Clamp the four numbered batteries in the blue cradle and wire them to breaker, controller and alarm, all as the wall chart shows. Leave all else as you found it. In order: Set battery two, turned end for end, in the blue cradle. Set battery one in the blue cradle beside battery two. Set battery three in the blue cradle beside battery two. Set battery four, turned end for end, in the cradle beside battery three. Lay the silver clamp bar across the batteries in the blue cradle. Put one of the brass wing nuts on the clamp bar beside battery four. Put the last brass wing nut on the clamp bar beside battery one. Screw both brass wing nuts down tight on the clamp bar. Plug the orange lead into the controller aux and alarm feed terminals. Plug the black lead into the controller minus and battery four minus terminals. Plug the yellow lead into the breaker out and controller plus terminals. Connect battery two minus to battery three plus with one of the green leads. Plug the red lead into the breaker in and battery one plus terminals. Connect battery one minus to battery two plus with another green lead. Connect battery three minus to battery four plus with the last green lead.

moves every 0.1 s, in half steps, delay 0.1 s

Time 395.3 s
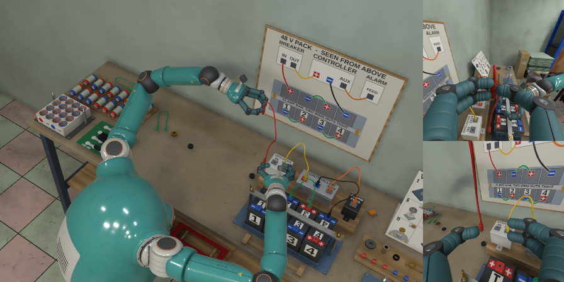C547 R578836529513524596599500487042t500470630i512529631m488529631e555823400 L561781549586523454452500412003t500512631i512493631m488490632e453804607

hold
hold
hold
hold
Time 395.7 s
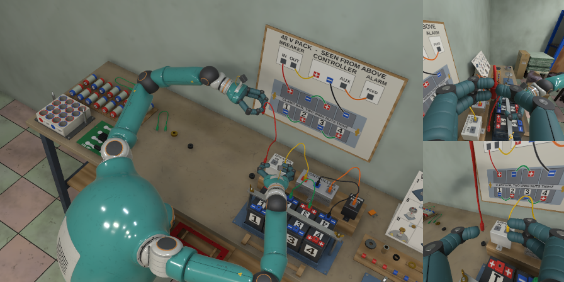C547 R578836529513524596599500487042t500470630i512529631m488529631e555823400 L561781549586523454452500412003t500512631i512493631m488490632e453804607

hold
hold
hold
hold
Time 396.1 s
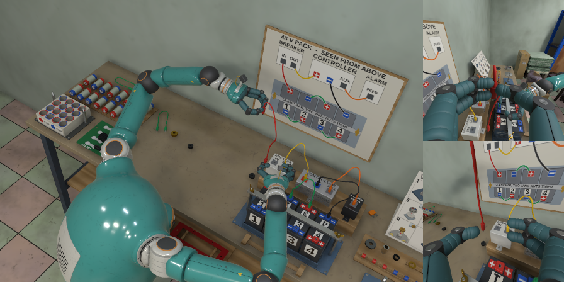C547 R578836529513524596599500487042t500470630i512529631m488529631e555823400 L561781549586523454452500412003t500512631i512493631m488490632e453804607

hold
R488540522506496498500
R477582542510492498500
R471604551510490500500
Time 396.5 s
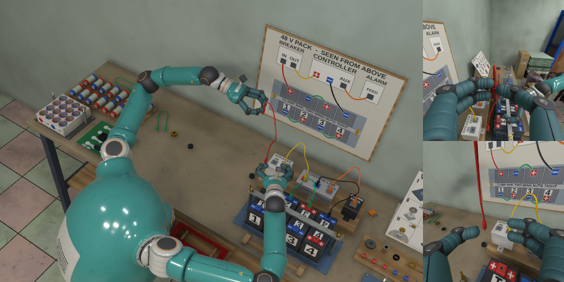C547 R576842532511522597599500489042t500470630i512529631m488529631e555825401 L561781549586523454452500412003t500512631i512493631m488490632e453804606

R473592547510492500500
R484556526508496500500
R496518506
hold
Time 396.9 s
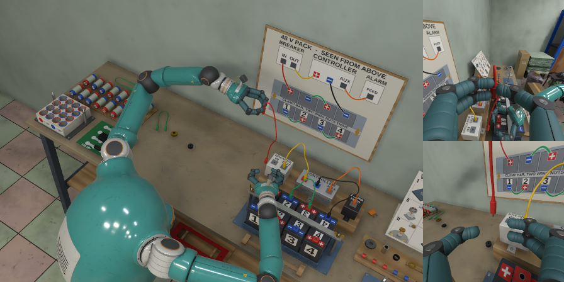C547 R572857540506515599600500494042t500470630i512529631m488529631e558843409 L562781549586523454452500412003t500512631i512493631m488490632e453804607

hold
R500502500
hold
hold
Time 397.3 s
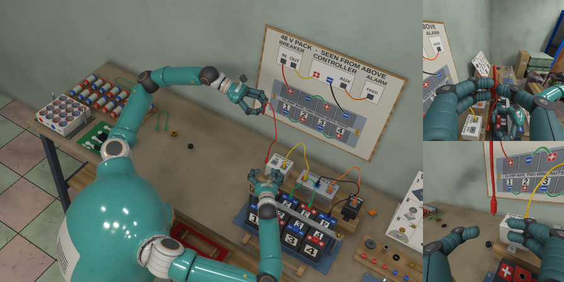C547 R571857540506516599600500494042t500470630i512529631m488529631e558843408 L561781549586523454452500412003t500512631i512493631m488490632e453804606

hold
R502486510500498502500t500506500i500495500m500495500
R506474520500498506500
R508468524502500506500i500495500m500495500
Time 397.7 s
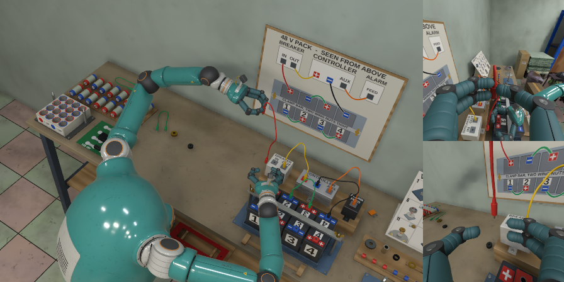C547 R572855541505515599600501495038t500472630i512527631m488527631e558841409 L561781549586523454452500412003t500512631i512493631m488490632e453804607

R506474524502500506500t500503500i500495500m500495500e506466524
R505480528500500506500i500495500m500495500e507472528
R505486530t500502500i500495500m500495500e505488530
R502494520t500503500i500495500m500495500e502498518
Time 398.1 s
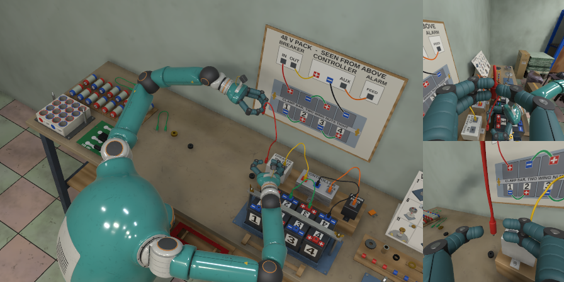C547 R573850547504515599600506495028t500476630i512521631m488521631e560832415 L561781549586523454452500412003t500512631i512493631m488490632e453804607

Rt500503500i500495500m500495500e500500506
Rt500504500i500495500m500495500
Rt500504500i500495500m500495500
Rt500504500i500495500m500495500
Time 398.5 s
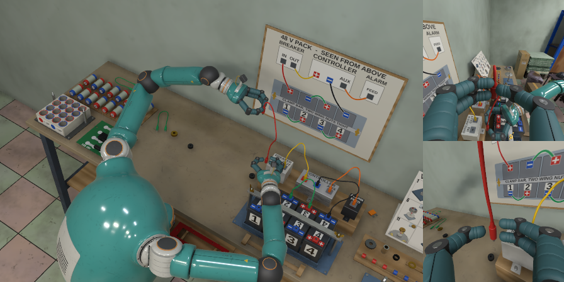C547 R573850549504515599600506495019t500480630i512516631m488516631e560832418 L561781549586523454452500412003t500512631i512493631m488490632e453803606

Rt500504500i500495500m500495500
Rt500504500i500495500m500495500
Rt500504500i500495500m500495500
Rt500505499i500495500m500495500
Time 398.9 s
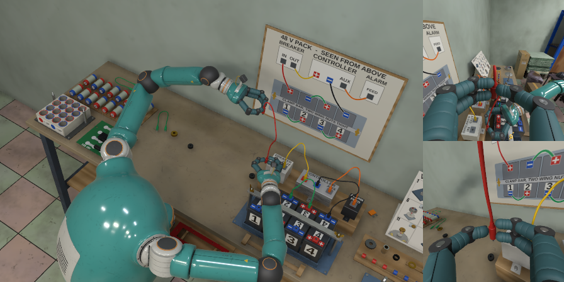C547 R573850549504515599600506495009t500485630i512510631m488510631e560832418 L561781549586523454452500412003t500512631i512493631m488490632e453804606

Rt500500499i500495500m500495500
Rt500505496i500497497m500496497
Rt500515490i500488492m500488492
Rt500523483i500483487m500482486
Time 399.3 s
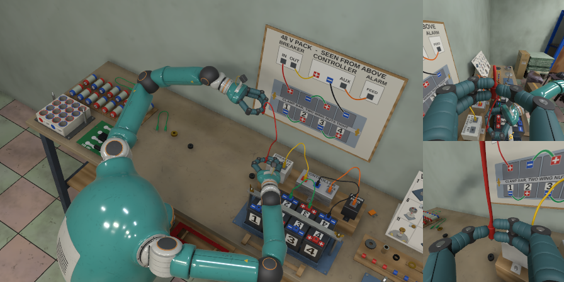C547 R573850549504515599600506495005t500485630i512507631m488508631e560832418 L561781549586523454452500412003t500512631i512493631m488490632e453804606

Rt500525481i500481487m500480485
Rm500479485
Rt500525480
R500498498i500481487m500478485 L500504500
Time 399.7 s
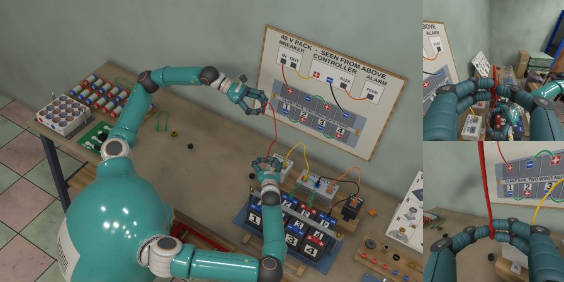C547 R573850549504515599600506495004t500487631i512506630m488509631e560832418 L561781549586523454452500412003t500512631i512493631m488490632e453804606

R504488490498504498500t500525479 L504528502
R510478480494508498500 L510558506502498500500
R514476474492512498500 L514588508502494500500
R513470472492512496500 L516610510502492500500
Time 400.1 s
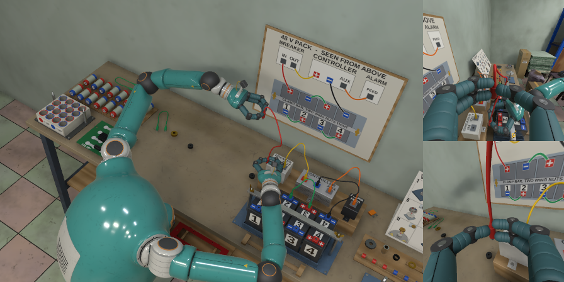C547 R575847546509518598599505491004t500487631i512506631m488509632e560835415 L563790550586523455454501411003t500512631i512493631m488490632e452806608

R512474474492510496500 L518620510504494500500
R512472476494510496500 L518620510504494502500e498530510
R512472476494510496500 L518620510504494502500e502534508
R510470476492510496500 L516616508504494500500e510548508
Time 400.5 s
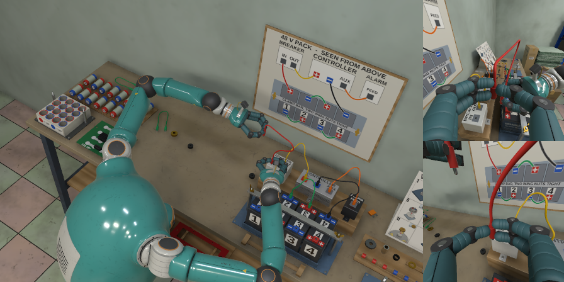C547 R578841540517523596598501482004t500487631i512506631m488509632e559834411 L567816553589525461459503409003t500512631i512493631m488490632e450813610

R510466476492510496500 L514594506504494500500e512548506
R510474480492510496500 L510572506e512544504
R506482488 L506536504e506524502
R502496496 L502512502500498500500e504510500
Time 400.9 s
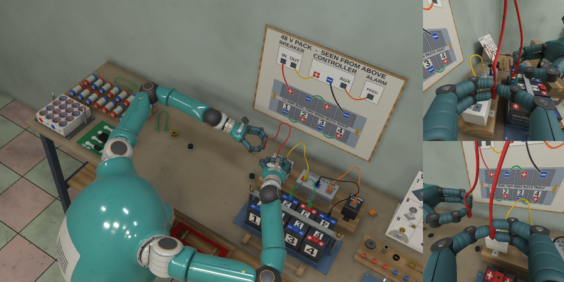C547 R580835535525527593597497475004t500487631i512506631m488509632e558829408 L570835554590526464462505408003t500512631i512493631m488490632e452823612

L500498500e500498500
Le500498500
hold
hold
R500518490500506500500 L520510510
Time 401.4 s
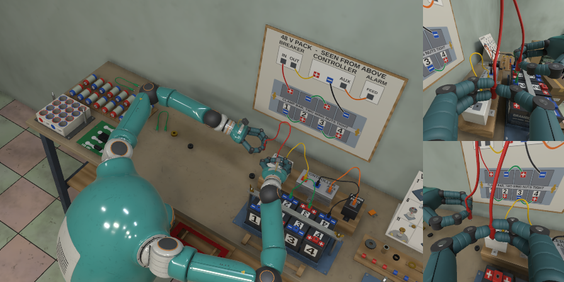C547 R580834535525528593597497475004t500487631i512506631m488509632e558829407 L570835554590525465462505407003t500512631i512493631m488490632e453824612

R502540478500510502500 L542524519498500500500
R505562472500514504500 L563540527494498498500
R506574474500514504500 L571552531494498498500
R502574484 L554566525496498500500t500480484i500515490m500519488
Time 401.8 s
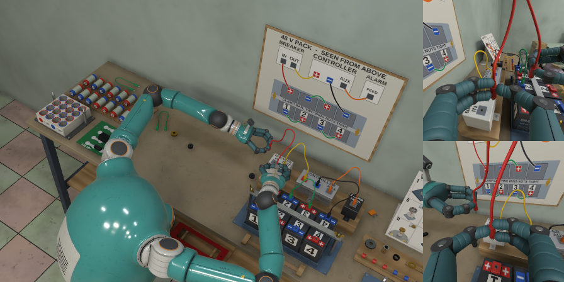C547 R581842531531528591595498469004t500487631i512506631m488509632e557835404 L578839558590524465463503407003t500512631i512493631m488490632e458826610

R500560494500502500500 L530566515
R500550500 L510562508
R500538500 L502548504t500481486i500514491m500518489
R500522500 L500526502
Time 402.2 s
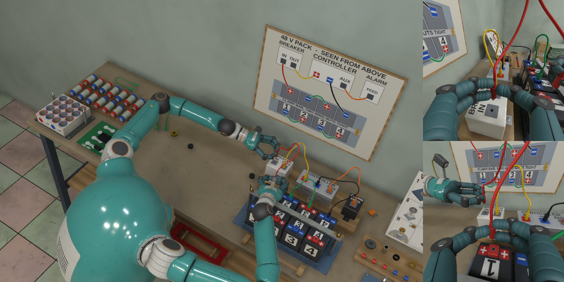C547 R581856529534528590594499465004t500487631i512506631m488509632e556845402 L586854562591523465463501407003t500512631i512493631m488490632e464834608

hold
hold
hold
hold
R500508498498502500500 L500508500498500500500
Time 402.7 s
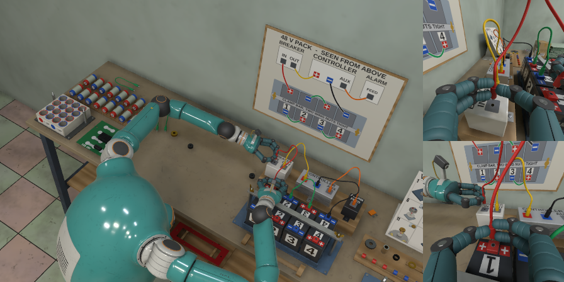C547 R581859529534528590594499465004t500487631i512506631m488509632e556847402 L587857562591523465464501407003t500512631i512493631m488490632e464837608

R498516496 L498516500496498500500
R498518498 L498516500
R498514500 L500512500
R500514500500500498500 L500512500
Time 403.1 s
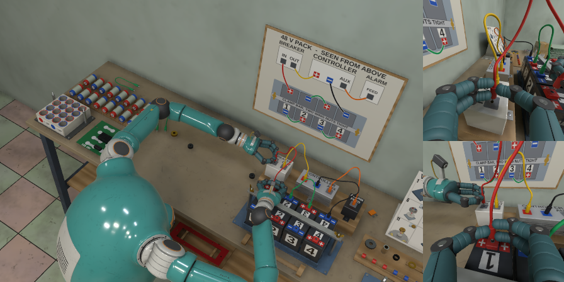C547 R581862528534529589594498465004t500487631i512506631m488509632e555849402 L586860562591523465464500407003t500512631i512493631m488490632e463841608

R500518500 L500518500
R500520500 L500520500
R500524498 L500524498500500500500t500479483i500516489m500520487
R502530498 L500532498t500477481i500518487m500522485
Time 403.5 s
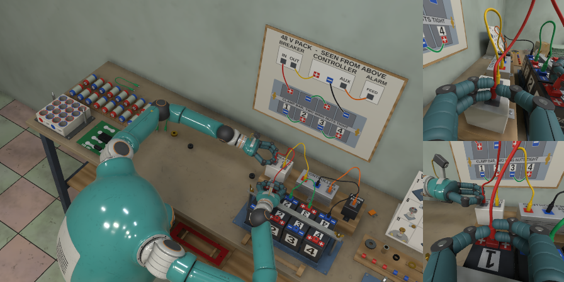C547 R580864529535528590594497465003t500487631i512506631m488509632e555851402 L586862562591522465465500407003t500511631i512493631m488489632e463844608

R502536498t500525479i500480486m500476483 L500536498t500476479i500519486m500524484
R502534500 L500542498
R502538500 L502536498t500476479
R502540498 L502538498i500520486
